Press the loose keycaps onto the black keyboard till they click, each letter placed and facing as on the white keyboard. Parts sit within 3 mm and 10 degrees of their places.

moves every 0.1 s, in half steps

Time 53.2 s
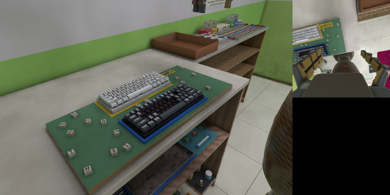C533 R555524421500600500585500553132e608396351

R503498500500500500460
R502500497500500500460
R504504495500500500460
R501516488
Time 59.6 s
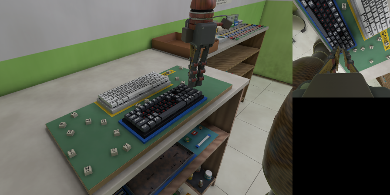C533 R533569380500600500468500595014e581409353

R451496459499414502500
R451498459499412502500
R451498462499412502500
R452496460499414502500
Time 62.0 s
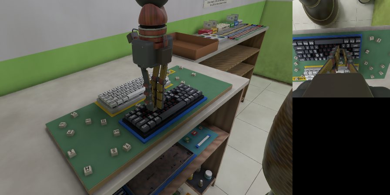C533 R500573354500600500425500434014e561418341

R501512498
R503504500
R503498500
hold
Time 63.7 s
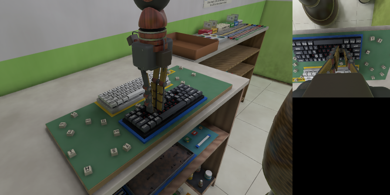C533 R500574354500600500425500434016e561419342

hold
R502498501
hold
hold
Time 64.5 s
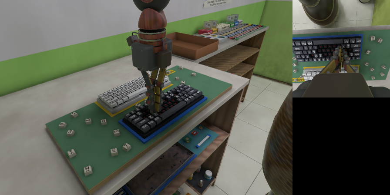C533 R500575355500600500425500434000e560419342

R503522500
R503528500
R503532500
hold
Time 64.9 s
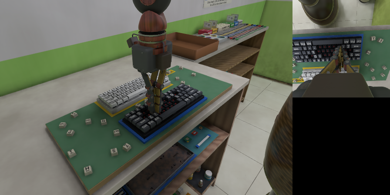C533 R500576355500600500425500434000e559421342

hold
R504524498500500500516
R504512498
R504488498
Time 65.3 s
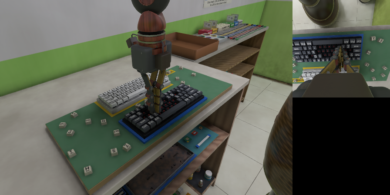C533 R500575355501600500425501434000e559420342

R502466497
R495458486500502503500
R487468472500506503500
R467484451500512500500
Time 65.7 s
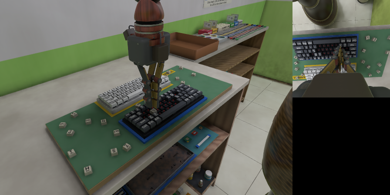C533 R498570352500600500424500435002e562417339

R447494435500514500500
R437500425500516500500
R436498422500516500500
R438496421499516502500
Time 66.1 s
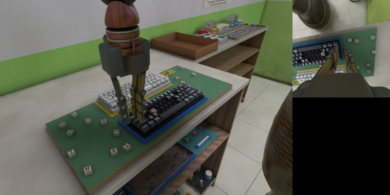C533 R484570336501600501417501445022e555421332

R438494421499516502500
R435494421499516502500
R436498422499516502500
R446502432499514502500
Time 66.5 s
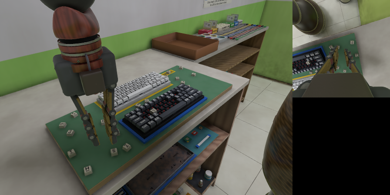C533 R470569319501600501410501456022e547427323

R458510447499512502500
R475524467499508502500
R490534484499504502500
R498530496
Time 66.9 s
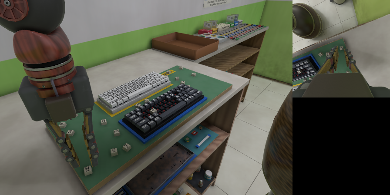C533 R463574311501600501408501461022e541434319

R503518500
hold
hold
R503496500
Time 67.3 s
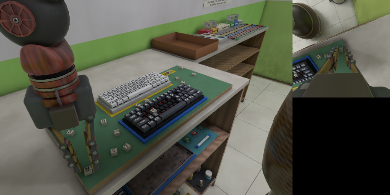C533 R463578310500600500408500461022e540436319

hold
hold
R500504500
R501510498
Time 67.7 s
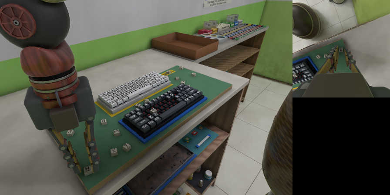C533 R463579311500600500408500461022e540436319

R503514500500498500500
R503510500
R503504500
hold
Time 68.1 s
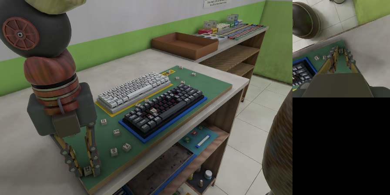C533 R463581310500600500408500461022e539438318

hold
R503496500500500500491
hold
hold
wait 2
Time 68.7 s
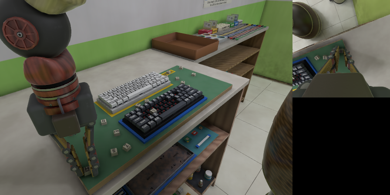C533 R463581310500600500408500461014e539438318

hold
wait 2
R504488501
R506476502
R514456511499498502500
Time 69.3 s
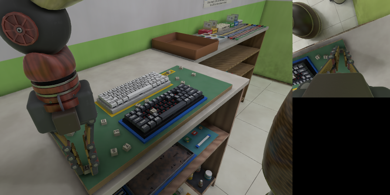C533 R463579311500600500408500461014e540437319

R526442525500494500500
R545448546500490500500
R560466562500488500500
R569484574500488500500
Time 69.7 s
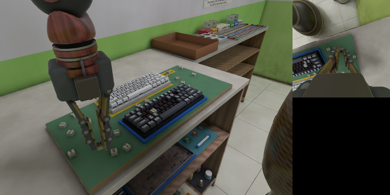C533 R472570320500600500411500455014e548426324

R571494578501488498500
R575498579501486498500
R574498578501486498500
R574496578501486498500
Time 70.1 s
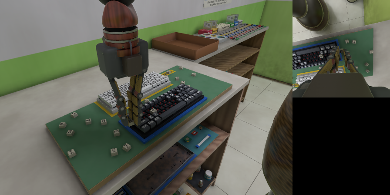C533 R487569338500600499416499446014e557420333

R575496579501486498500
R575496579503488500500
R572498577503488500500
R562496566501488498500
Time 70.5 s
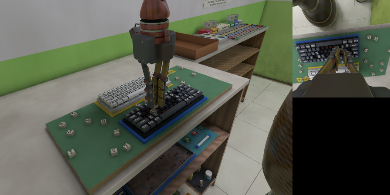C533 R501569353500600500421500439014e565416341

R551498552501490498500
R531504532501492498500
R516508515
R506506505
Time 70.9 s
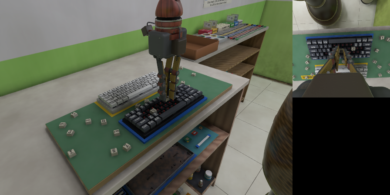C533 R510571363500600499425500433014e568415345

R502504501e486504505
hold
R503498500
hold
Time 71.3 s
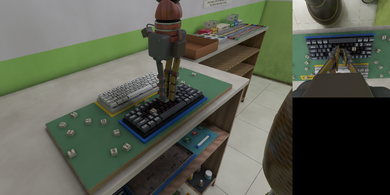C533 R510572363500600500425500434014e567415346

hold
R503504500
R503512500
R503514500
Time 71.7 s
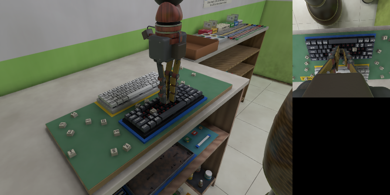C533 R510573363501600500425500434014e566416346

R501512498
hold
R503500500
hold
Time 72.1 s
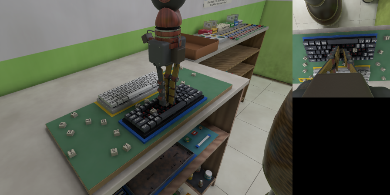C533 R510575363500600500425500434014e565417346

hold
R503496500502500501503
hold
hold
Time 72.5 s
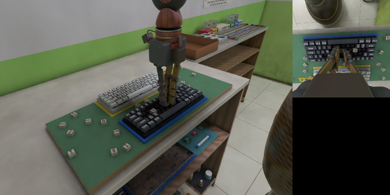C533 R510575363500600501425500434014e565417346

hold
hold
hold
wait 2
R503492500
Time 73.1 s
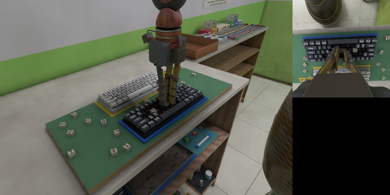C533 R510575363500600501425500434017e565417346

R503488500
hold
hold
hold
R503496500499500502483
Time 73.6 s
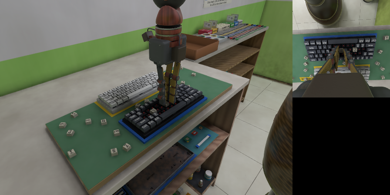C533 R510574364500600501425500434017e566417346

hold
R503494500500500500500
hold
hold
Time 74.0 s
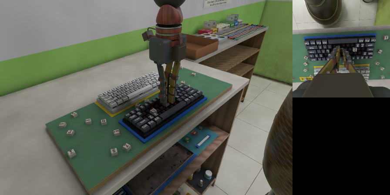C533 R510574364500600500425500434005e566416346

hold
hold
R504498498
hold
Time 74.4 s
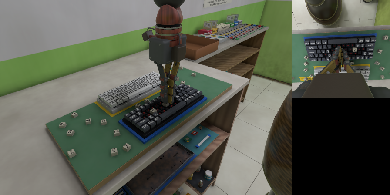C533 R510574363500600500425500434000e566416346

hold
hold
R501508498
R501520498
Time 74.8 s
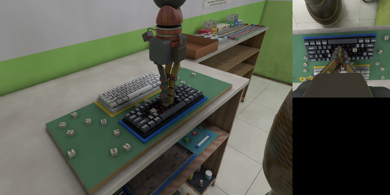C533 R510574363500600500425500434000e565417346

R503524500
R503528500
R503532500
hold
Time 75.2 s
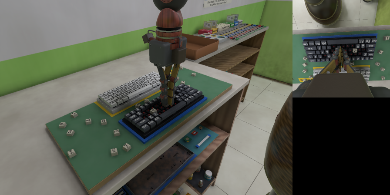C533 R510575363499600501425500434000e564418347

hold
R503524500500500500516
R503512500
R501488498
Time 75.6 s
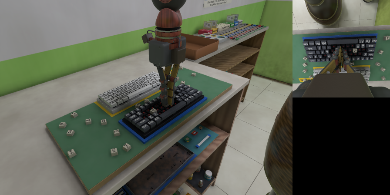C533 R510575363500600500425501434000e564418346

R497466498499502502500
R481460492499508502500
R463468486500512500500
R438484479500516500500
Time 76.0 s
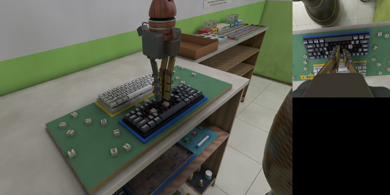C533 R505570362500600500422500438017e565416345

R416494475500522500500
R404498473500524500500
R401496474500522503500
R405496472500522503500
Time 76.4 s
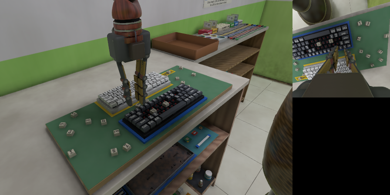C533 R484570356501600500413501451022e555422342

R410496473500522503500
R420502476499520502500
R435510482499518502500
R460524489500512503500
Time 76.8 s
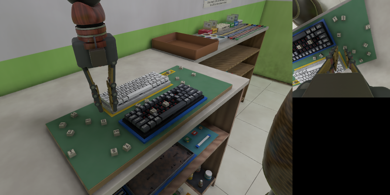C533 R466571351501600500406501466022e544431340

R484534495500506503500
R498530499
R503518500
hold
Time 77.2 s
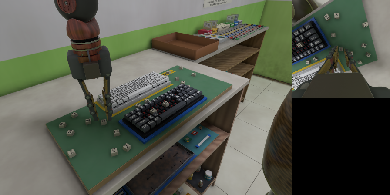C533 R463578350500600500405500468022e541436340

hold
hold
R503504500500502500500
R502510501
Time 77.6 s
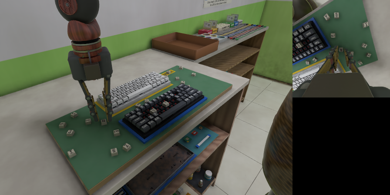C533 R464578350500600500405500468022e540436340

R502512501500502500500
R503510500
R503504500
hold
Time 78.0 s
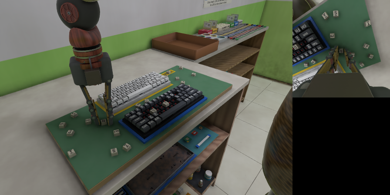C533 R464581351500600500405500470022e539438340

hold
hold
R503496500500500500491
hold
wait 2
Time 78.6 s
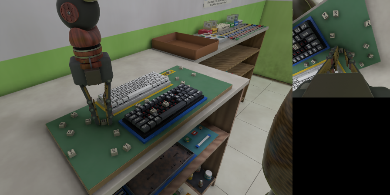C533 R464581351500600500405500470020e539438340

hold
hold
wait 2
R506488499499506502500
R512476501499518502500
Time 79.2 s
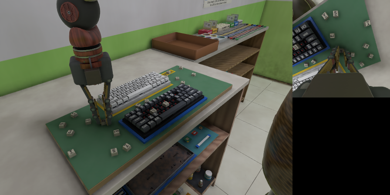C533 R464581351500600500405500470014e540437340

R525454504500540500500
R541442506501562498500
R551448509500578500500
R561468510500586500500
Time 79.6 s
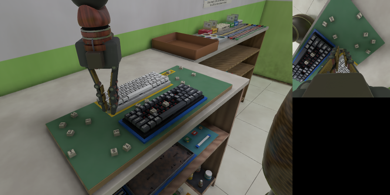C533 R471571352499600500401499514014e547428340

R564486512500590500500
R564494512500590497500
R564498512500590497500
R566498513500588500500
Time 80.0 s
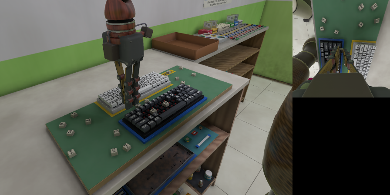C533 R485569355500600500432500573014e555422341

R564496512500588500500
R565494511498590499500
R565498511500590497500
R564498512501588498500
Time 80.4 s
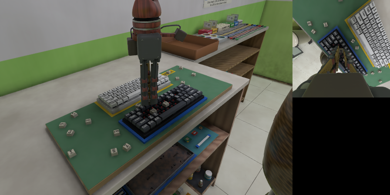C533 R497569357499600500485500599014e563417343

R564498512500588500500
R563496511500588500500
R555496510498584499500
R544498509498572499500
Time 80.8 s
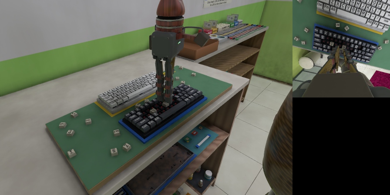C533 R511569360499600500556501583014e570413344

R529502505501548498500
R514506501501526498500
R506508499500512500500
R503506500
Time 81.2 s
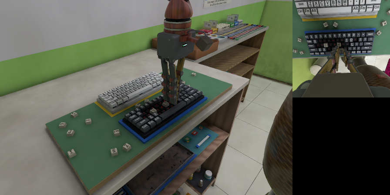C533 R515571361500600500574500567014e571413344

hold
hold
hold
R503504500
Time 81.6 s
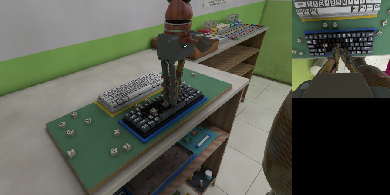C533 R515572361499600500575500566014e570414344

R502510501
R502512501
R502510501
R503506500
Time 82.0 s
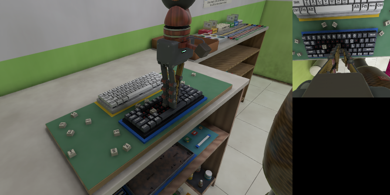C533 R515575362500600500575500567014e568415345

hold
hold
R503498500500500500503
hold
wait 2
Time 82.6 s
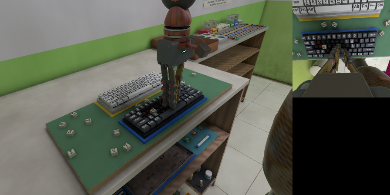C533 R515575362500600500575500567015e568416345

hold
hold
hold
hold
R501494498500500500483
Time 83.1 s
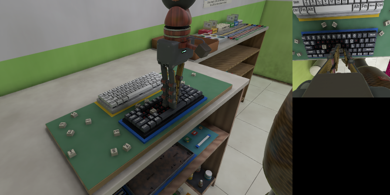C533 R515575362500600500575500567017e568416345

R501492498
hold
R502496501
hold
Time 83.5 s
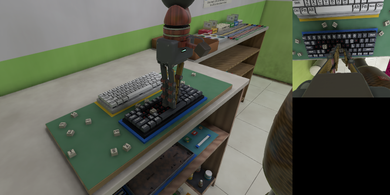C533 R515574362500600500575500567017e568415345

hold
hold
hold
hold
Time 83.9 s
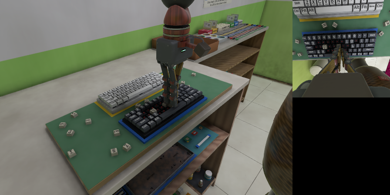C533 R515574362500600500575500567002e568415345

hold
hold
R503508500
R503520500
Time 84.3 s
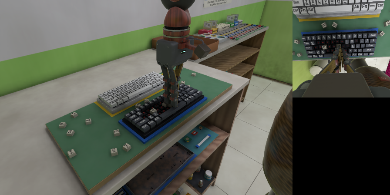C533 R515575362500600500575500567000e568416346

R503524500
R503530500
R503532500
hold
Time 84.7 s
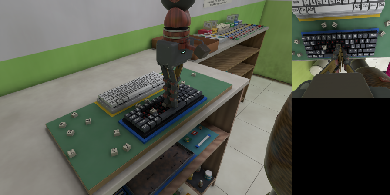C533 R515575362500600499575501567000e566417346

hold
R503524500503500500516
R503512500
R501490498
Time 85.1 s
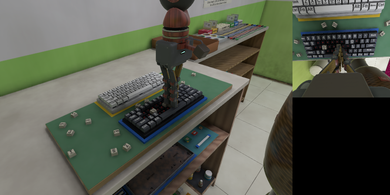C533 R515575362501600499575500567001e567417346

R496466499502498501500
R480460500502496501500
R461468498502494501500
R431484497500490500500
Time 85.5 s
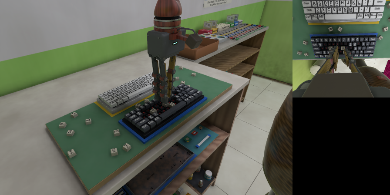C533 R507569362500600500572500569022e568414344

R407494498500488500500
R397498498500490500500
R396498497499490502500
R397496498500488503500
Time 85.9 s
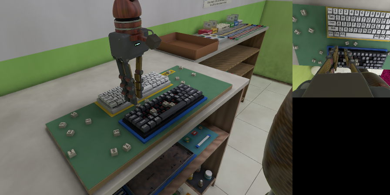C533 R487570361501600500567499574022e556422344

R399494500500488503500
R397494498500490503500
R396496497500490503500
R396498497500488503500
